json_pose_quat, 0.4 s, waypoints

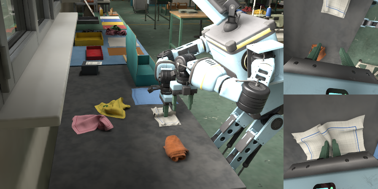R 456 65 14, 1 0 -100, -1 -100 0, 12. L 440 270 150, 0 0 -100, -100 -2 0, 60. Base. Camera 837 1381 710, -17 -90 -40, -98 18 2
{"right": {"position": [0.456, 0.065, 0.014], "rotation": [0.002, -1.000, 0.005, -0.007], "gripper": 0.012}, "left": {"position": [0.440, 0.270, 0.150], "rotation": [0.000, 0.715, -0.699, 0.002], "gripper": 0.060}, "base": [0.000, 0.000, 0.000]}

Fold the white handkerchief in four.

{"right": {"rotation": [0.002, -1.000, 0.005, -0.004], "gripper": 0.008}}
